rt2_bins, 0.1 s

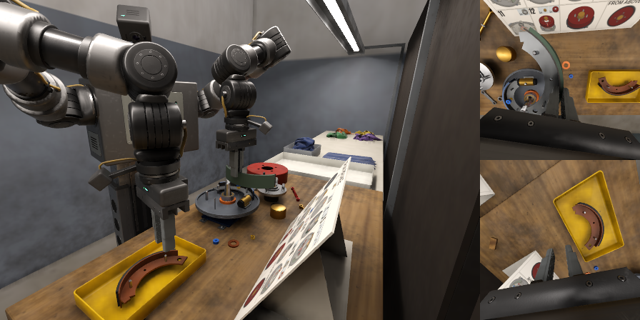R 557 -203 169, -1 0 -100, -100 5 1, 22. L 475 60 218, -1 0 -100, 0 -100 0, 6. Base. Camera 904 -366 425, -67 69 -27, 71 70 2

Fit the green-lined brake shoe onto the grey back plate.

0 128 128 128 128 128 128 204 128 128 128 128 128 128 255 107 128 128
